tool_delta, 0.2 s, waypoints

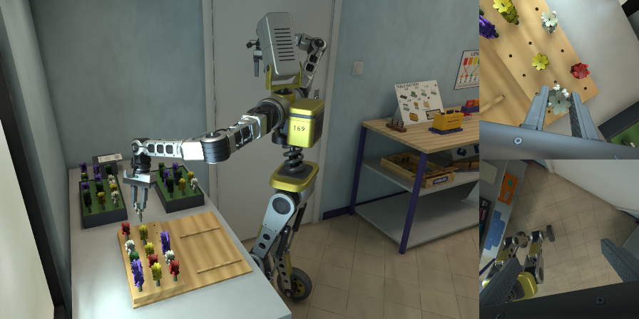R 115 364 1923, 0 100 0, 45 0 89, 110. L -358 674 1099, -10 97 -24, -93 -1 36, 28. Base. Camera 839, 0 41 91, 100 0 0

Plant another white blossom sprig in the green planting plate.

R500500500 L480502453501500499472 B500500500
